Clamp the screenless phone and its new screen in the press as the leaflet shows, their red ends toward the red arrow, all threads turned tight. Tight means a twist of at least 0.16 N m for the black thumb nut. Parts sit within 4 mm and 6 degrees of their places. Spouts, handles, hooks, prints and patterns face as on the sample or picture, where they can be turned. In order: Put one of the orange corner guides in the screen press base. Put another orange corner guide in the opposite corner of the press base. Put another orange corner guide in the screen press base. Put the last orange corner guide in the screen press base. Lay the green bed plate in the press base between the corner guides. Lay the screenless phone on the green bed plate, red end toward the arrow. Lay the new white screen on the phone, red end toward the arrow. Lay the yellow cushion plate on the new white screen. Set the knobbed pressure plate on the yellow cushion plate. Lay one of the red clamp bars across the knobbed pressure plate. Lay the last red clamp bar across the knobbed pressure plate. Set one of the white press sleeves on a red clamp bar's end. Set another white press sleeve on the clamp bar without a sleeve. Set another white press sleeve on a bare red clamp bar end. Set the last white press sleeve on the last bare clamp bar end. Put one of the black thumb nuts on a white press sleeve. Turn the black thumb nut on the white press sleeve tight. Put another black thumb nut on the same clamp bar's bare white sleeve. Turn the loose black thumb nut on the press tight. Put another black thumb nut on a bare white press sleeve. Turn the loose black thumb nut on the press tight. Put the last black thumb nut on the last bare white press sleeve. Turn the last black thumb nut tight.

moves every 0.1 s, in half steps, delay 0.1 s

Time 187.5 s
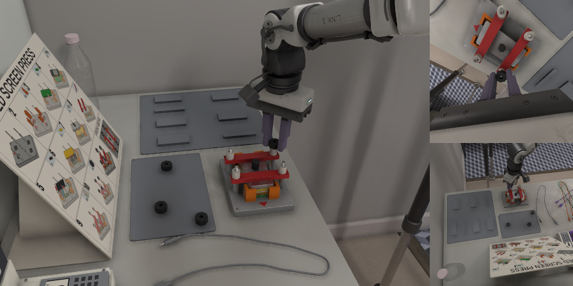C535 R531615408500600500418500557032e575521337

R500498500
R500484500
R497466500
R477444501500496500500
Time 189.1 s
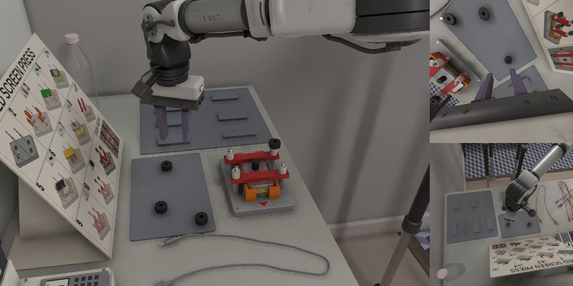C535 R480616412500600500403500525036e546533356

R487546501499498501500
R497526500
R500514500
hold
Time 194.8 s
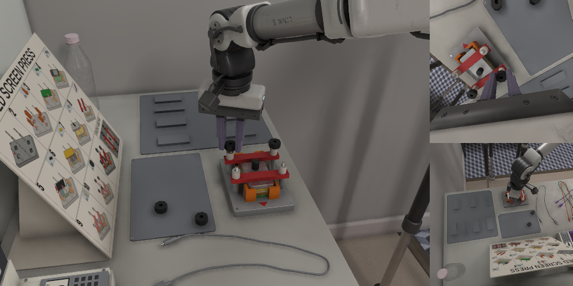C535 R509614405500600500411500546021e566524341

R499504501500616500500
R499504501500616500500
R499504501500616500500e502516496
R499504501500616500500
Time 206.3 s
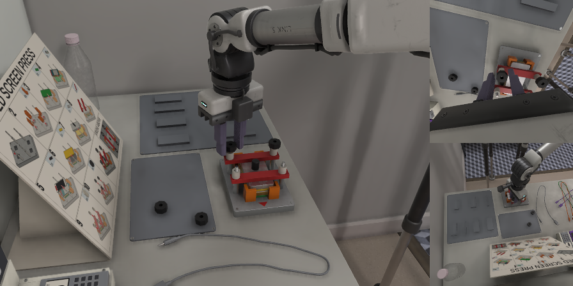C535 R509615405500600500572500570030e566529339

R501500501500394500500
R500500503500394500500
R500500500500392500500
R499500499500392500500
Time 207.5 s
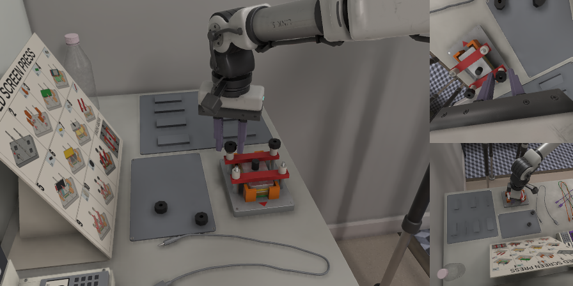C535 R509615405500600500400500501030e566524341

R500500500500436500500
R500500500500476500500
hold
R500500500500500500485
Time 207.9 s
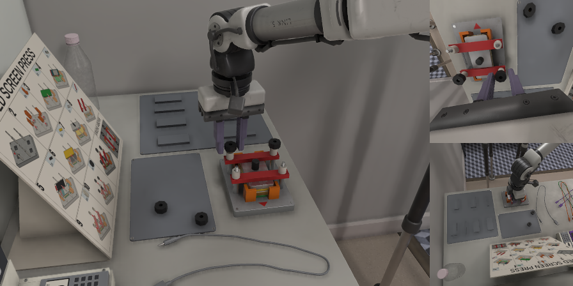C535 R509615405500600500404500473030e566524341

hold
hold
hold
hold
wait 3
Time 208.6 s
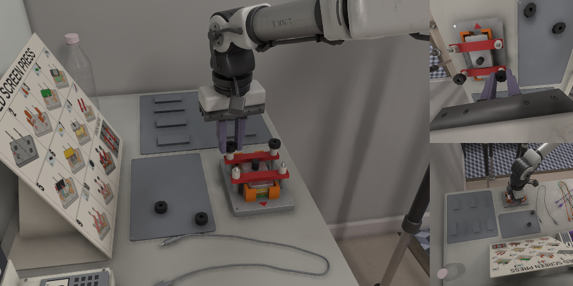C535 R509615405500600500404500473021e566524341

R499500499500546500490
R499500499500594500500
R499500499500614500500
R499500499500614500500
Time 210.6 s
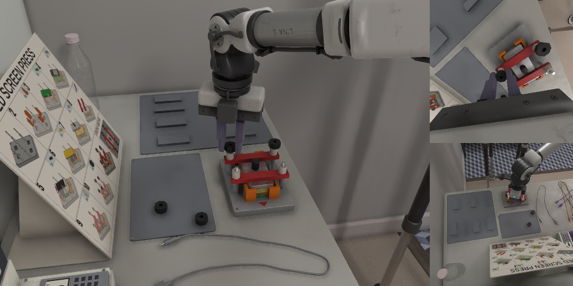C535 R509615405500600500589500455021e567530339

R499500501500614500500
R499500501500614500500
R499500501500616500500
R499500501500616500500e502512496
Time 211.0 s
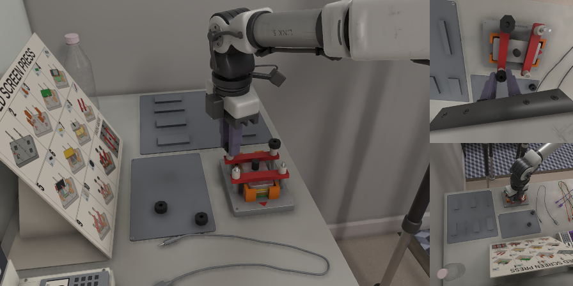C535 R509615405500600500526500404021e567531339

R500500500500614500500
R500500500500606500510
R500500500500568500509
R500500500500526500500
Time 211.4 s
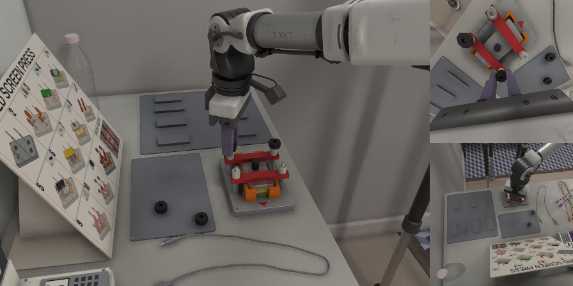C535 R509615405500600500458500409021e567532338

hold
R500500500500492500500
R500500500500456500500
R500500500500416500500
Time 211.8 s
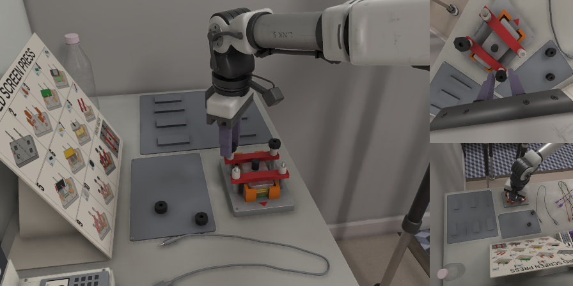C535 R509615405500600500468500405030e567532338

R500500500500396500500
R500500500500394500500
R500500500500394500500
R500500500500392500500
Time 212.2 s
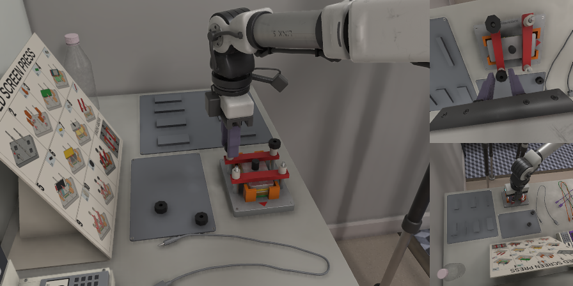C535 R509615405500600500542500409030e567531339

R500500500500392500500
R500500500500394500500
R500500500500394500500
R500500500500392500500
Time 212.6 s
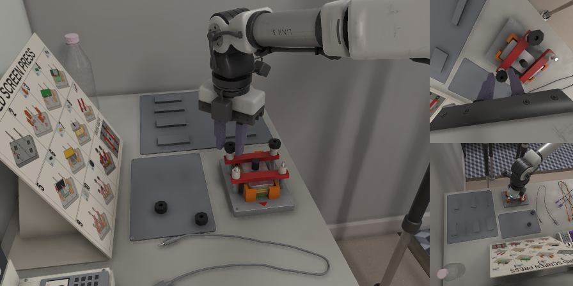C535 R509615405500600500594500466030e566530339

R500500500500392500500e501502499
R500500500500392500500
R500500500500394500500
R500500500500394500500
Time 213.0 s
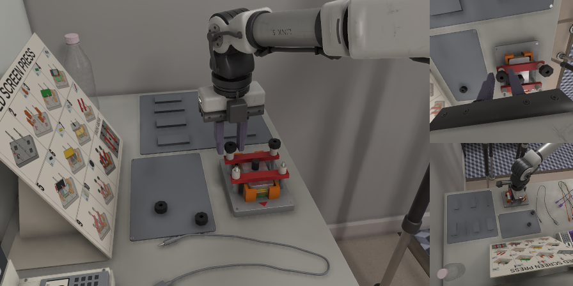C535 R509615405500600500591500542030e566530339

R500500500500392500500
R500500500500392500500
R500500500500394500500
R500500500500394500500
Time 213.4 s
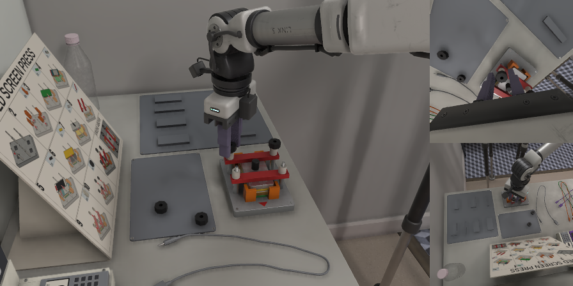C535 R509615405500600500534500594030e566528340

R500500500500392500500
R500500500500392500500e501500499
R500500500500392500500
R500500500500394500500
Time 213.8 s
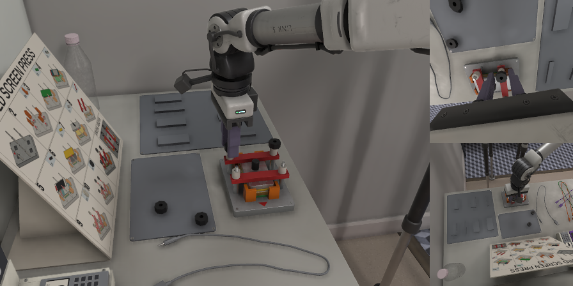C535 R509615405500600501457499590030e566528340

R500500500499394501500
R500500500500392500500
R500500500500392500500
R500500500499392499500
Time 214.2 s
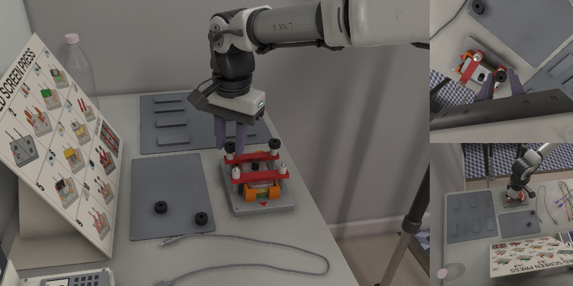C535 R509615405499600501406499534030e566526340

R501500501499394499500
R500500500500400500500
R500500500500436500500
R500500500500476500500
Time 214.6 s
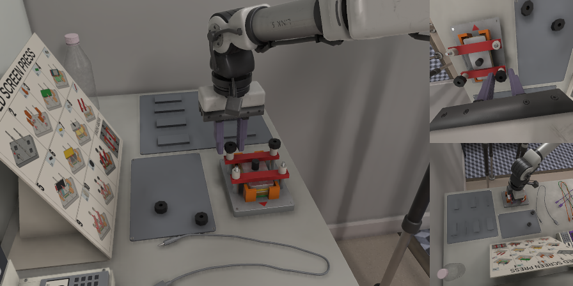C535 R509615405500600500405500469030e566524341

hold
R500500500500500500485
hold
hold
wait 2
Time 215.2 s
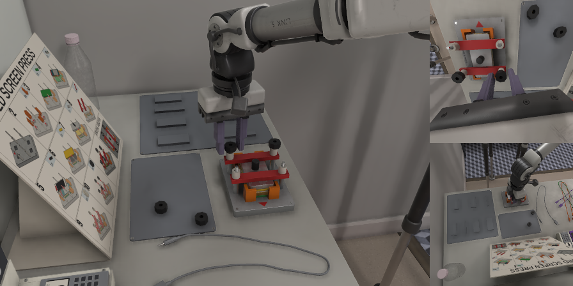C535 R509615405500600500405500468021e565524341

R499500499
hold
hold
R499500499500546500490
R499500499500594500500
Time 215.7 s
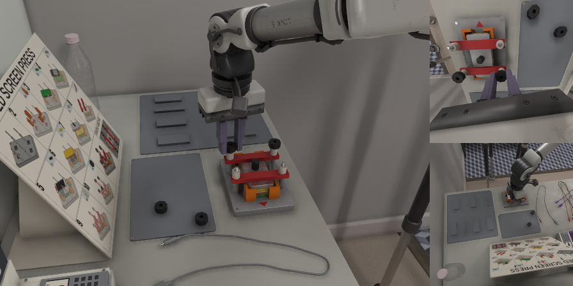C535 R509615405500600500402500479021e565524341

R499500499501614501500e505516493
R499500499501614501500
R499500499500616500500
R497500500500616500500
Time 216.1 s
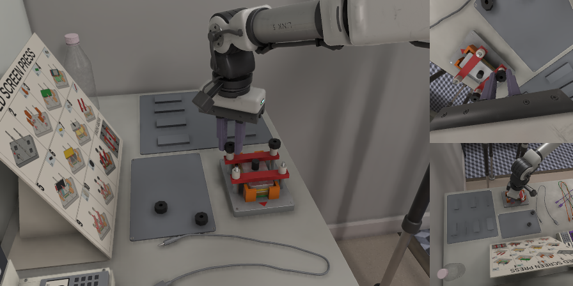C535 R509615405500600500425500566021e566526340

R497500500501616501500
R497500500501616501500
R497500500500616500500
R497500500500616500500
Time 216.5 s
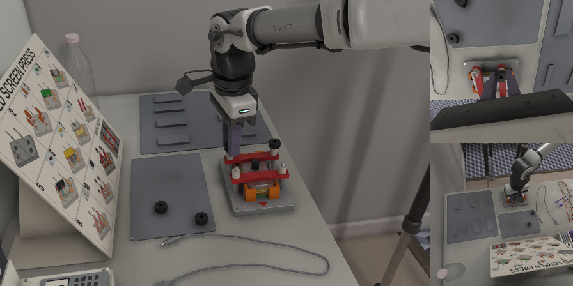C535 R510615405500600500488500599021e566527340

R497500500503616500500
R497500500501616499500
R496500501500616500500e502514496
R496500501501616501500
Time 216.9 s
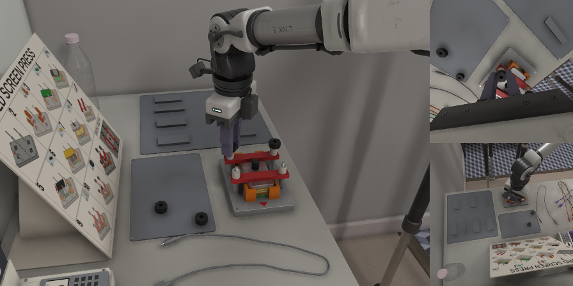C535 R510615405500600500566500575021e567529339

R497500503500616500500
R497500503500616500500
R497500503501616499500
R499500501501616499500
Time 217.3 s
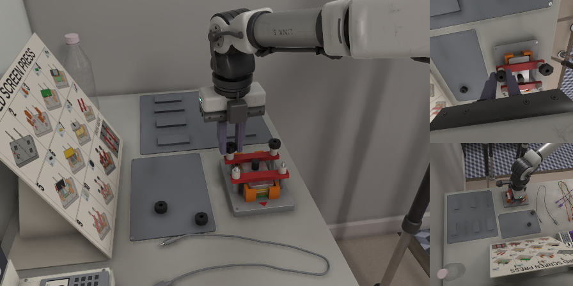C535 R509615404500600500600500501021e567530339

R499500501500616500500
R499500501500616500500
R499500501501616499500
R499500501500614500500
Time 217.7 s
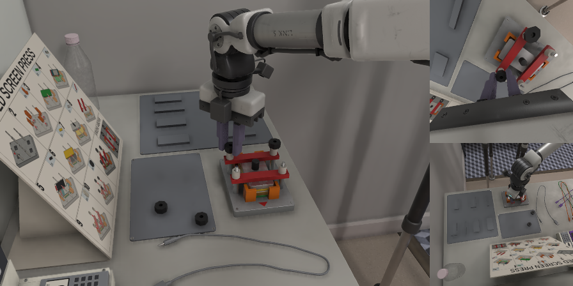C535 R509615405500600500567500426021e567531339

R499500501500614500500
R499500501500614500500
R500500500500614500500
R500500500500606500510
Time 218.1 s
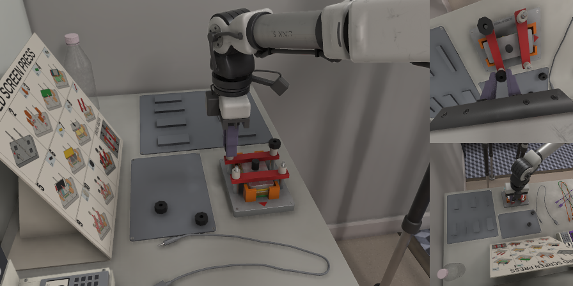C535 R509615405500600500491500400021e567531339

R500500500500568500509
R500500500500526500500
hold
hold
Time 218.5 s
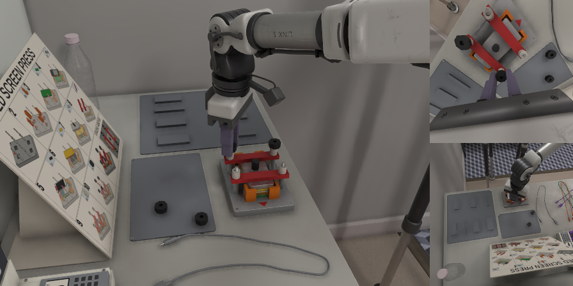C535 R509615405500600500461500408030e567532339

hold
R500500500500494500500
R500500500500458500500
R500500500500416500500
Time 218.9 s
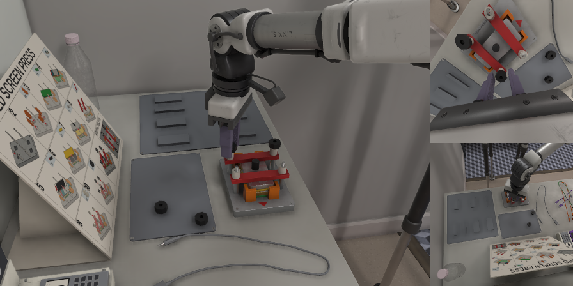C535 R509615405500600500473500404030e567531339

R500500500500396500500e499502501
R500500500500394500500
R500500500500394500500
R500500500500392500500
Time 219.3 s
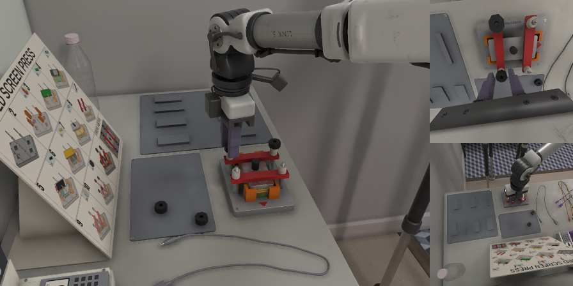C535 R509615405500600500547500412030e567531339

R500500500500392500500
R500500500500392500500
R500500500500392500500
R500500500500394500500e500502500
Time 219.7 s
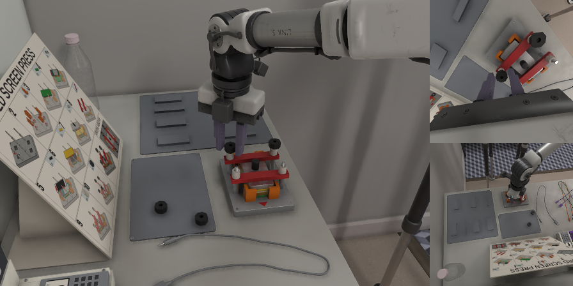C535 R509615405500600500596500472030e566530339

R500500500501394501500
R500500500501392501500
R500500500500392500500
R501500501500394500500
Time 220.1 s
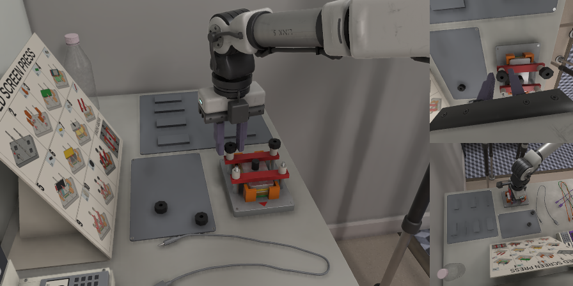C535 R509615405500600500588500548030e567530339

R501500501500394500500
R500500500500392500500
R499500499500392500500e499498501
R500500500500392500500
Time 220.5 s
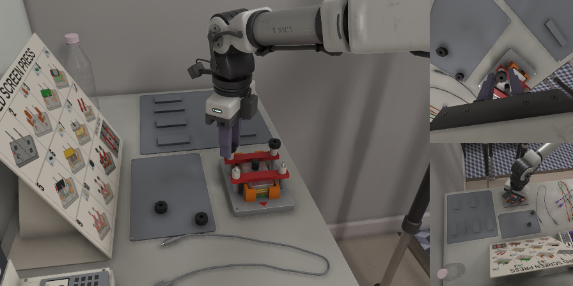C535 R509615405500600500529500596030e566528340

R500500500500394500500
R500500500500394500500
R500500500500392500500
R500500500500392500500e500498500
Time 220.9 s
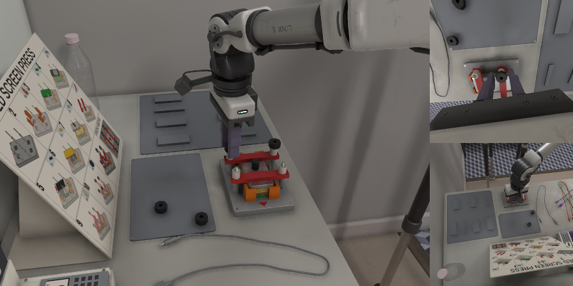C535 R509615405500600500452500588030e566527340

R500500500500394500500
R500500500500400500500
R500500500500436500500
R500500500500476500500
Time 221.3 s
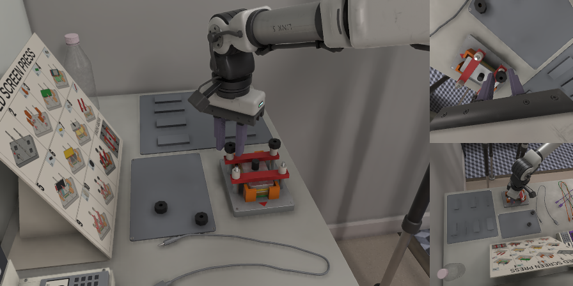C535 R509615405500600500408500540030e566526340

hold
R500500500500500500485
hold
hold
hold
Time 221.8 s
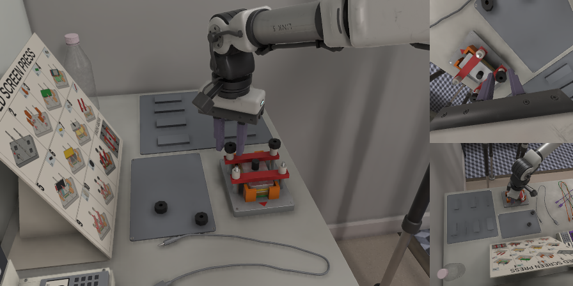C535 R509615405500600500408500539022e566526340

hold
hold
hold
R499500501500500500490
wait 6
R499500501500546500500
R499500501500592500500
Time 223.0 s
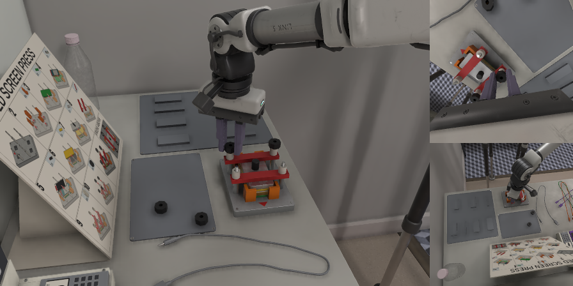C535 R509615405500600500418500558021e566526340

R499500501500612500500
R499500501500614500500
R499500501500614500500
R499500501500614500500
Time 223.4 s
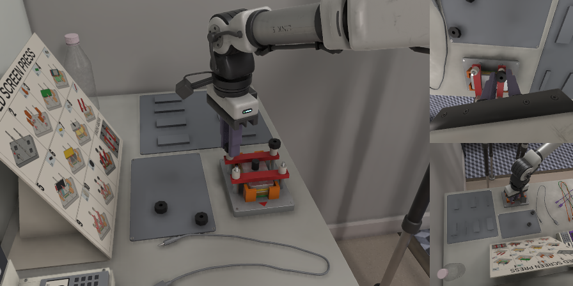C535 R509615405500600500476500597021e566528340

R499500501500616500500
R499500501500616500500
R499500501500614500500
R500500500500614500500e505514493
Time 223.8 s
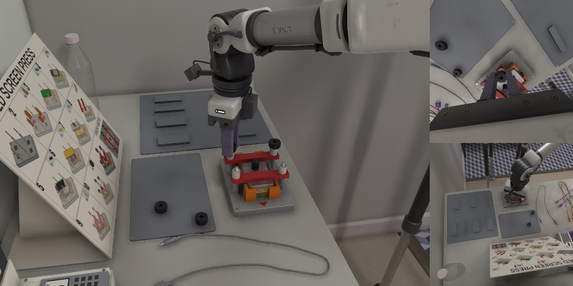C535 R509615405500600500556500583021e566529340

R500500500500614500500
R499500501500614500500
R499500501500614500500
R497500500500614500500
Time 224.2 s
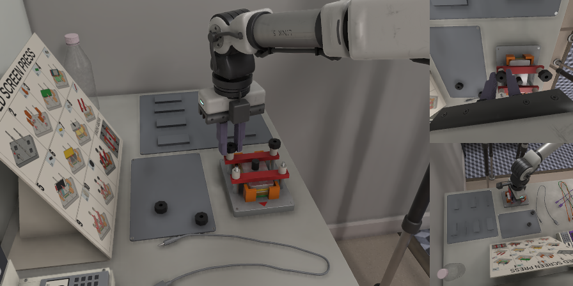C535 R509615405500600500599500515021e567531339

R497500500500614500500
R497500500500612500500
R497500500500612500500
R497500500500614500500
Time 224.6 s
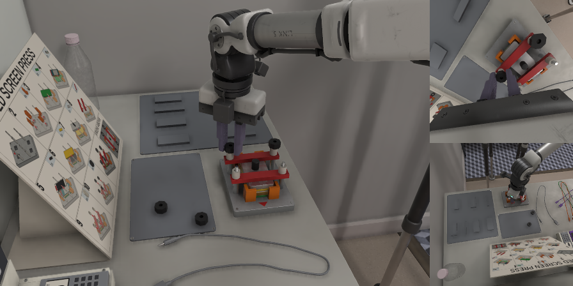C535 R509616405500600500578500437021e567531339

R497500500500614500500
R497500500500612500500
R497500500500612500500
R497500500500614500500
